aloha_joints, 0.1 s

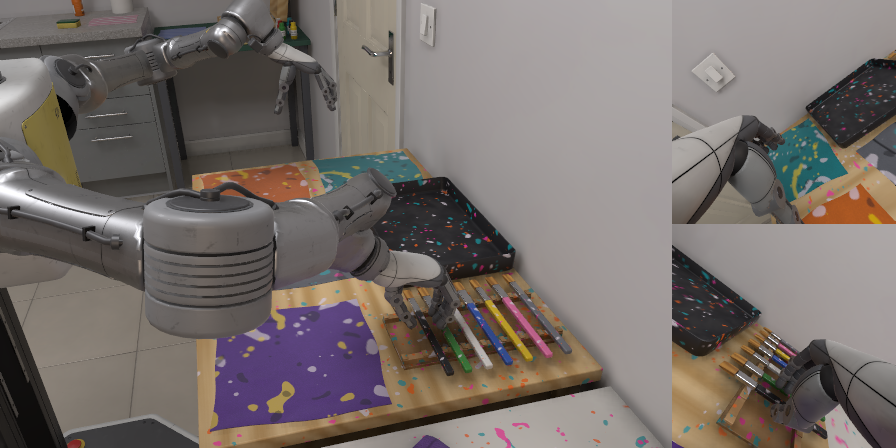R joints 79 69 -87 111 -139 56 -98, 648 -242 844, 18 -1 -98, 98 -2 18, 22, tips 15 32 134, 25 70 135, 7 70 135, -11 71 132. L joints 40 76 -23 131 63 -87 57, 578 347 1007, 0 0 -100, -100 0 0, 104, tips 9 10 133, 25 -112 135, 7 -113 135, -11 -113 131. Torso joints 633. Base. Camera 375 -924 1427, 18 85 -49, 97 -22 -4
[0.692, 1.326, -0.394, 2.293, 1.098, -1.511, 0.992, 1.00, 0.009, 0.010, 0.133, 0.025, -0.112, 0.135, 0.007, -0.113, 0.135, -0.011, -0.113, 0.131, 1.378, 1.197, -1.515, 1.935, -2.430, 0.973, -1.711, 0.22, 0.015, 0.032, 0.134, 0.025, 0.070, 0.135, 0.007, 0.070, 0.135, -0.011, 0.071, 0.132, 0.633, 0.000, 0.000, 0.000]

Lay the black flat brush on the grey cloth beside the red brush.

[0.693, 1.326, -0.394, 2.293, 1.098, -1.511, 0.992, 1.00, 0.009, 0.010, 0.133, 0.025, -0.112, 0.135, 0.007, -0.113, 0.135, -0.011, -0.113, 0.131, 1.367, 1.192, -1.516, 1.937, -2.446, 0.973, -1.701, 0.21, 0.016, 0.031, 0.135, 0.025, 0.070, 0.135, 0.007, 0.070, 0.135, -0.011, 0.071, 0.132, 0.633, 0.000, 0.000, 0.000]
